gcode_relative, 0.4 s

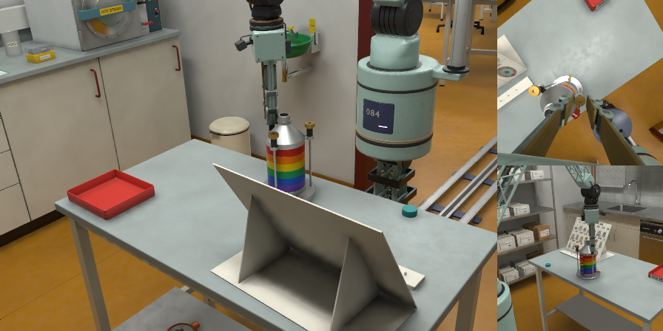R 715 -22 231, 0 0 -100, -69 -72 0, 34. Base. Camera 1793 890 756, -66 -62 -44, -66 75 -6

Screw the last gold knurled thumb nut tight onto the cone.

G91 G1 X-0.3 Y0.7 Z0.0 A0.0 B0.0 C34.5 S34.3
